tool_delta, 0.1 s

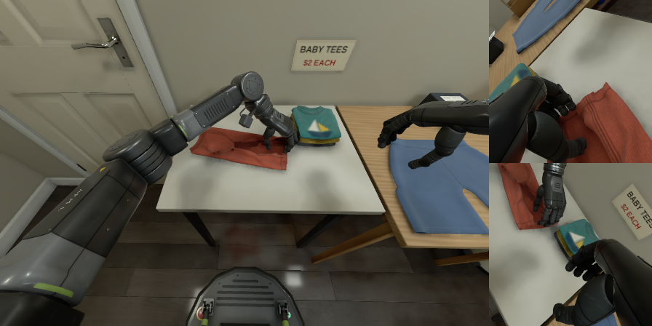R 323 275 230, 0 100 0, -49 0 87, 49, tips 15 15 124, 21 79 125, 4 79 125, -13 79 122, -27 82 109. L 109 433 383, 3 100 -1, -98 4 21, 42, tips 15 -19 124, 21 -75 125, 4 -75 126, -13 -76 122, -28 -77 109. Base. Camera 1239, 0 80 59, 100 0 0

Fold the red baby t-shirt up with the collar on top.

R500500500t500500500i500500500m500500500r500500500l500500500 L500501507500500500501t500500500i500500500m500500500r500501500l500500500 B500500500
